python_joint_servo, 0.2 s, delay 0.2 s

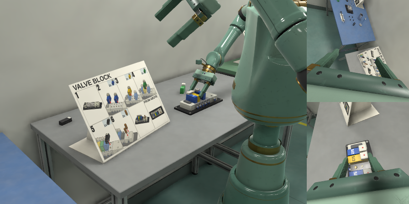R joints 3 82 -58 113 -48 6 -91, 289 -309 72, 43 56 -71, 79 -61 0, 57. L joints 0 76 48 133 122 -118 -78, 361 423 510, 72 2 -69, 36 -87 35, 110. Torso joints 485. Base. Camera 284 1147 624, 14 -91 -38, -99 -15 0
right.servo_j([0.050, 1.423, -1.009, 1.976, -0.829, 0.107, -1.592])
right.gripper.move(0.057)
left.servo_j([0.002, 1.334, 0.836, 2.322, 2.130, -2.068, -1.357])
left.gripper.move(0.110)
torso.move(0.485)
base.move(0.000, 0.000, 0.000)

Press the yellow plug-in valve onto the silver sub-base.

right.servo_j([0.053, 1.416, -1.013, 1.968, -0.834, 0.109, -1.592])
right.gripper.move(0.072)
left.servo_j([0.002, 1.333, 0.836, 2.323, 2.130, -2.069, -1.357])
